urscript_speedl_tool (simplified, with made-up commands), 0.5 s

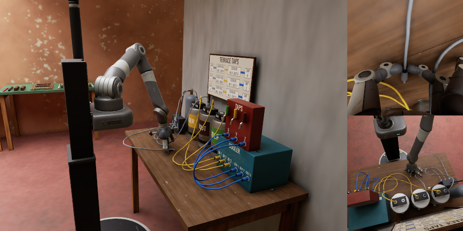R -29 692 1542, 15 99 6, 6 -7 100, 11, tips 0 -19 157, 30 125 157, 0 15 160, -30 125 156. Base. Camera 696, 0 28 96, 100 -2 0

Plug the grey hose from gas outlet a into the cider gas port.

speedl(in_tool([0.002, 0.001, -0.002, 0.00, 0.00, 0.00]), a=5)
rq_move(255)
set_thumb([0.000, 0.010, 0.000])
set_index([0.000, 0.000, 0.000])
set_middle([0.000, -0.013, 0.000])
set_ring([0.000, 0.000, 0.000])
set_base([0.000, 0.000, 0.000])
